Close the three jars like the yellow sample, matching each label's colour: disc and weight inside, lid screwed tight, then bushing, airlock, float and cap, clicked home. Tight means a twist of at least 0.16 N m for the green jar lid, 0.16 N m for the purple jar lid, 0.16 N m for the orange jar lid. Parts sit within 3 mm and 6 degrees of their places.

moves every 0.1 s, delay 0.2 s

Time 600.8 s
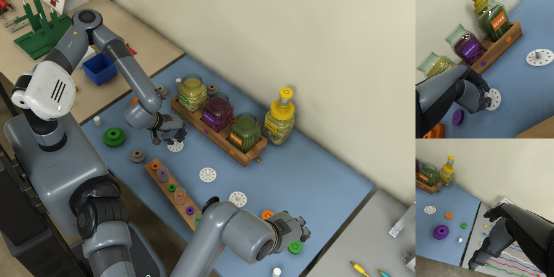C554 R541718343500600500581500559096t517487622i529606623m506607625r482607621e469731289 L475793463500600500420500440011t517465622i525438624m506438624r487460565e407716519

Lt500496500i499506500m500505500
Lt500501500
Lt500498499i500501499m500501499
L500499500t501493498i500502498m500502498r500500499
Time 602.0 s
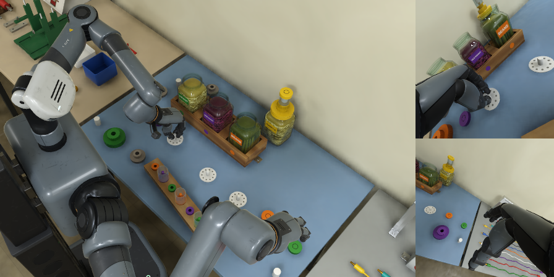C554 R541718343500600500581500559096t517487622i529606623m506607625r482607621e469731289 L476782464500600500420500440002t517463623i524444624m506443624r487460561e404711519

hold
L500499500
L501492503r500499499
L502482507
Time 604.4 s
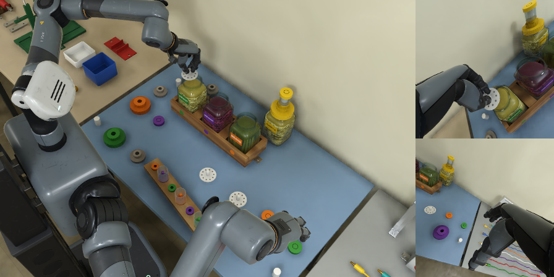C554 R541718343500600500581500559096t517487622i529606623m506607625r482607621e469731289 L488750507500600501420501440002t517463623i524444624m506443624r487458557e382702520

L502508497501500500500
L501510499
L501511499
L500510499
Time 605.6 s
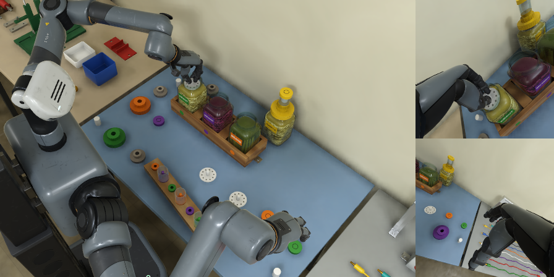C554 R541718343500600500581500559096t517487622i529606623m506607625r482607621e469731289 L490759504501600502420502440003t517463623i524443624m506443624r486457556e385705521

Lt500502500i500497500m500497500
hold
Lt500501500i500498500m500497500r500500502
Lt500502500i500498500r500501505
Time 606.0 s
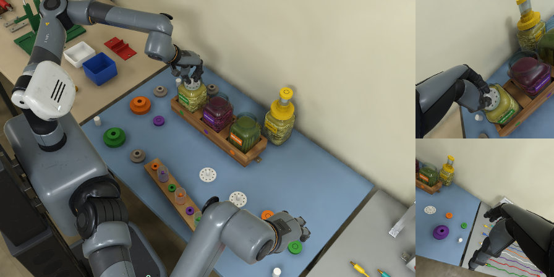C554 R541718343500600500581500559096t517487622i529606623m506607625r482607621e469731289 L490759504501600502420502440009t517466623i525440624m506440625r487458557e385705521

L500498500r500502506
L500491500r500501506
L500483499t500503500i500497500m500497500r500500504
L501479493t500503500r500500503
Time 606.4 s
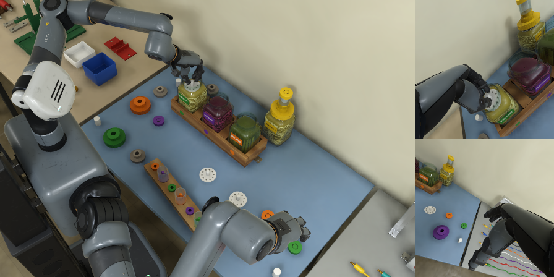C554 R541718343500600500581500559096t517487622i529606623m506607625r482607621e469731289 L490758504501600502420502440013t517468623i525438624m506438625r487460563e385705521

L502480485t500503500
L505486471e516490496
L508494458499500500500
L509502451
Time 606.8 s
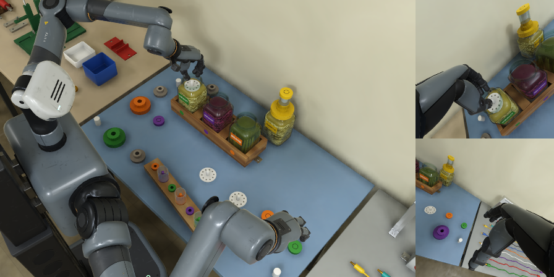C554 R541718343500600500581500559096t517487622i529606623m506607625r482607621e469731289 L490751501501600502420502440018t517471623i525436624m506435625r487460566e387703520

L509509450
L509514451
L508518452
L508521453
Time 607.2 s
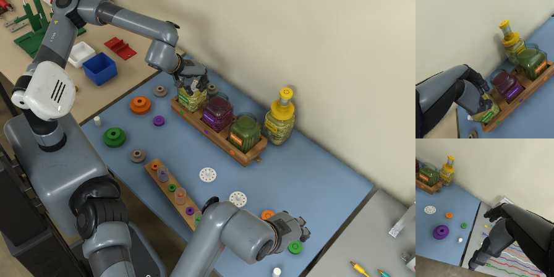C554 R541718343500600500581500559096t517487622i529606623m506607625r482607621e469731289 L495752478501600502420502440019t517471623i525435624m506435625r487460567e404700516

L509523455499500500500
L508527457
L507530458
L507532460499501500500
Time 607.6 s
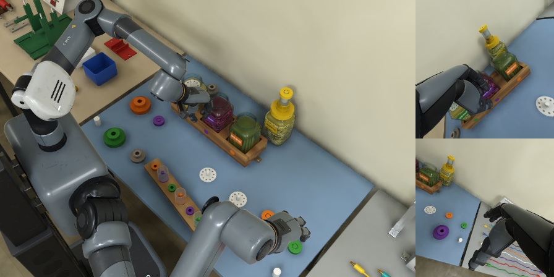C554 R541718343500600500581500559096t517487622i529606623m506607625r482607621e469731289 L498761458501600501420501440020t517471623i525435624m506435625r487460567e422703509

L507534462
L506536466
L505535471
L504528479499500500500
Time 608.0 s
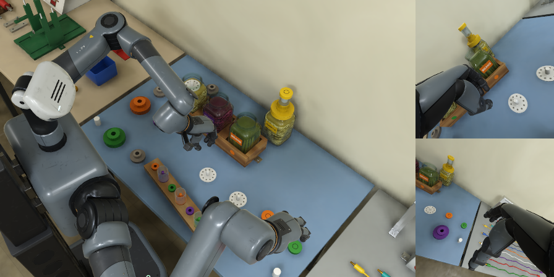C554 R541718343500600500581500559096t517487622i529606623m506607625r482607621e469731289 L501774442500600501420500441020t517471623i525435624m506435625r487460567e433708502

L502519486
L501510493
hold
hold
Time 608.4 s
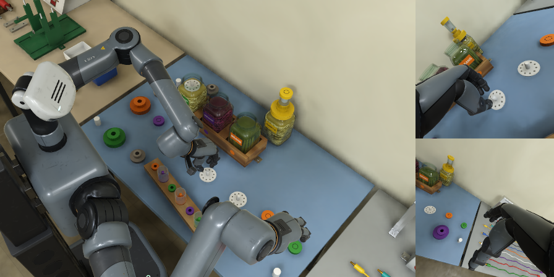C554 R541718343500600500581500559096t517487622i529606623m506607625r482607621e469731289 L503786432500600500419500441020t517471623i525435624m506435625r487460567e441714494

hold
hold
L502506502t500497500i500502500m500503500
L504513503i500501500m500502500
L503515502t501493499i500502500m500503499r500499498
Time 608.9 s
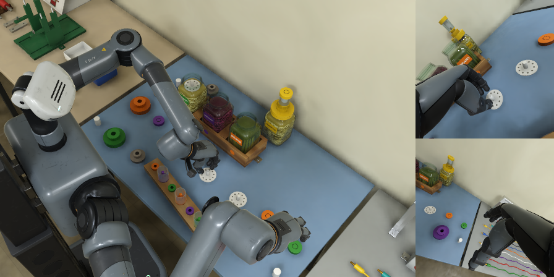C554 R541718343500600500581500559096t517487622i529606623m506607625r482607621e469731289 L503787432500600500419500441020t517471623i525435624m506435625r487460567e442714494

L501513501t500497500i500503500m500504500r500499500
L500508501t500497500i500504500m500505500r500500501
L500503500i500504500
L500501500500499500500t500497500i500504500m500505500
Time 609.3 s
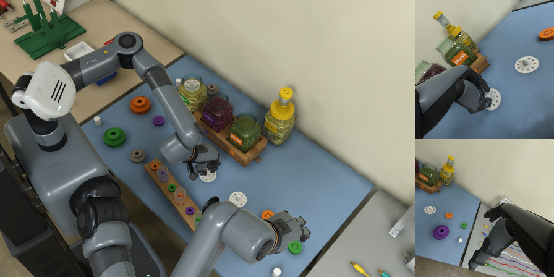C554 R541718343500600500581500559096t517487622i529606623m506607625r482607621e469731289 L504793433500600500419500441011t517466623i525438624m506439624r487459566e442717493

Li500504500m500505500
Lt500502500i500505500m500505500
Lt500498499i500501499m500501499r500500499
L500499500t501493498i500501499m500501498r500500498
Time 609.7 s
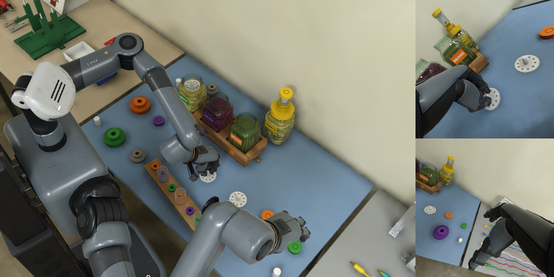C554 R541718343500600500581500559096t517487622i529606623m506607625r482607621e469731290 L504794433500600500420500440005t517465623i524442625m506444625r487460567e443718493

L500497500t501488497i500502499m500502498r500500497
L500490500i500503499r500500497
L500482501500501500500i500505498m500504498r500500497
L500474505i500506498m500505498r500500497
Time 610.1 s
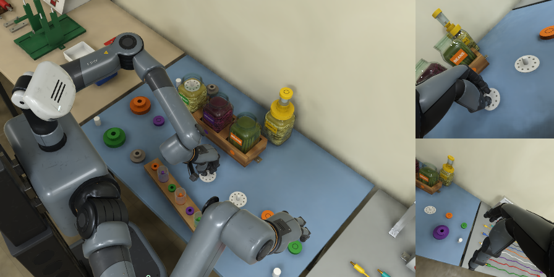C554 R541718343500600500581500559096t517487622i529606623m506607625r482607621e469731290 L504793433500600500420500440003t517463623i524442625m506444624r487460565e442717493

L500471507r500500497
L500480505r500500497
hold
Lr500499497
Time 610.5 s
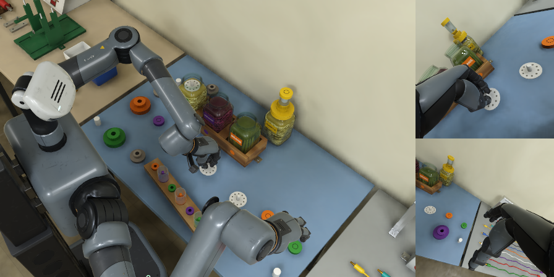C554 R541718343500600500581500559096t517487622i529606623m506607625r482607621e469731290 L504783434500600500419500441002t517463623i524443624m506445624r487460561e440712495

hold
L500499501
L500492505r500499499
L501482510
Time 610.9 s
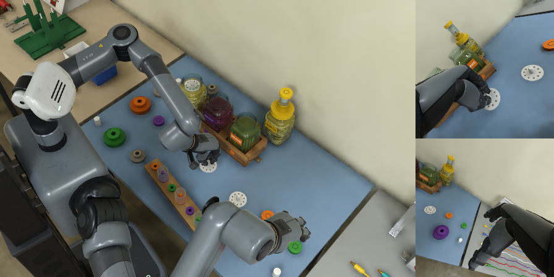C554 R541718343500600500581500559096t517487622i529606623m506607625r482607621e469731289 L505781435500600500419500441002t517463623i524443624m506445624r487459558e440711495

L502471518
L502463525
L503460530
L504459533
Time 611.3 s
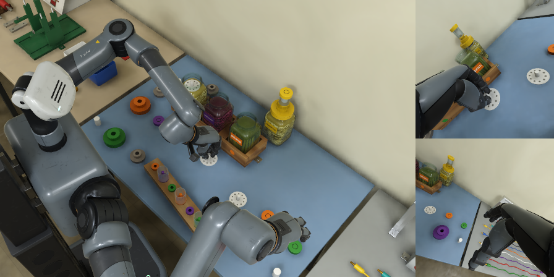C554 R541718343500600500581500559096t517487622i529606623m506607625r482607621e469731289 L505774439500600500419500441002t517463623i524443624m506445624r487458557e436708499

L504461537
L504465540
L505472544
L506479547
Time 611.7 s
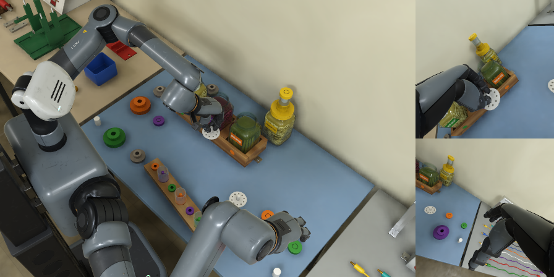C554 R541718343500600500581500559096t517487622i529606623m506607625r482607621e469731290 L507757454500600499419500441002t517463623i524443624m506445624r487458557e426701506

L506489549
L505498547501499500500
L504505537
L503506525
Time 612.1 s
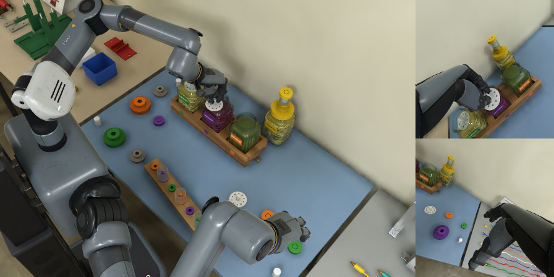C554 R541718343500600500581500559096t517487622i529606623m506607625r482607621e469731290 L509747474500600499419500441002t517463623i524443624m506445624r487458557e415700512

L502504512
L501501503
hold
hold
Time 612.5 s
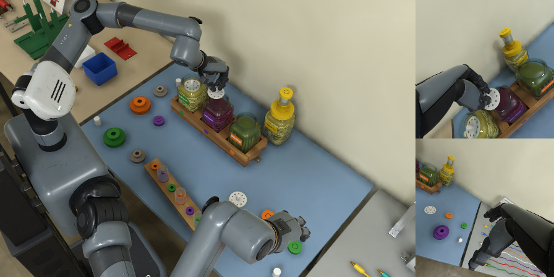C554 R541718343500600500581500559096t517487622i529606623m506607625r482607621e469731289 L510749486500600500420500440002t517463623i524443624m506445624r487458557e411702514

L501501497500500499500
L503502494500500498500
L503504493500500498500
L503506494500500498500
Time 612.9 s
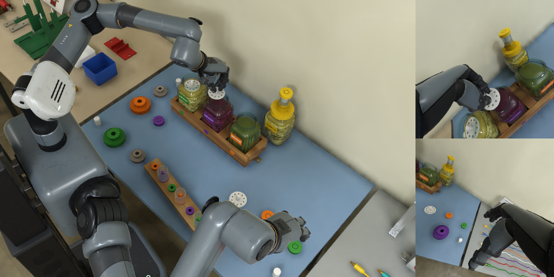C554 R541718343500600500581500559096t517487622i529606623m506607625r482607621e469731290 L511749485501600500420501440002t517463623i524443624m506445624r487458557e411702514

L502509496
L501511498500500499500
L500511499
L500511500
